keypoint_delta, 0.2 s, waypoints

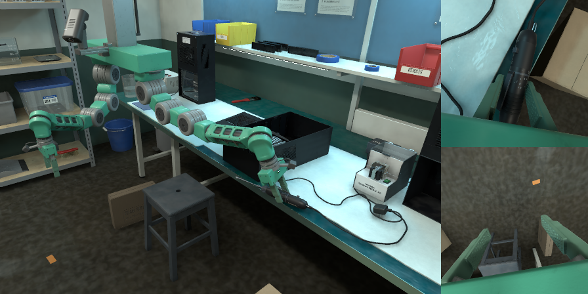R -781 761 1299, 0 100 0, -69 0 72, 104. L 240 682 974, 40 90 -14, -61 16 -78, 41. Base. Camera 1454, 0 44 90, 100 -1 0

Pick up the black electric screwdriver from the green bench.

R499500500 L499501500506498508495501492 B500500500
